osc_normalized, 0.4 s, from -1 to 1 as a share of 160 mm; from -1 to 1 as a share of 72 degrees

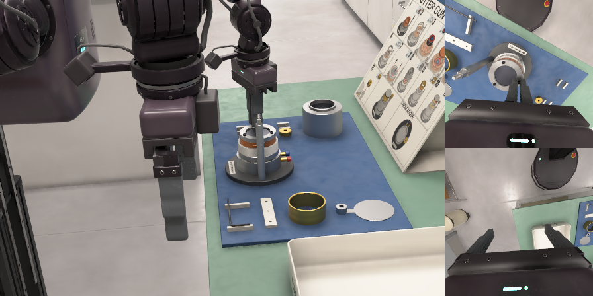R 336 -466 314, 0 0 -100, 0 100 0, 110. L 407 183 109, 0 1 -100, -44 90 1, 5. Base. Camera 426 -1080 672, -6 89 -44, 100 4 -7

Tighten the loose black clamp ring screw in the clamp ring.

[0.000, 0.000, 0.000, 0.000, 0.000, 0.000, -1.00, 0.000, 0.001, 0.000, -0.007, -0.004, -0.002, 0.63, 0.000, 0.000, 0.000]
